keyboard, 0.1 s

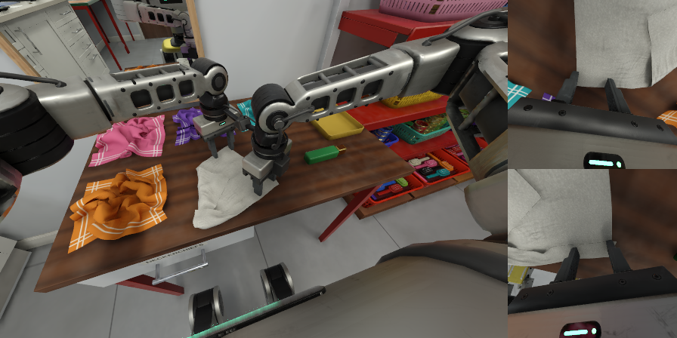R 29 356 250, 0 100 1, 64 0 77, 48. L -94 357 375, 0 100 0, -78 0 -63, 47. Base. Head -17 50. Camera 1100, 0 77 64, 100 0 0

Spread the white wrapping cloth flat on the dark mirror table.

R> x7 L> x6
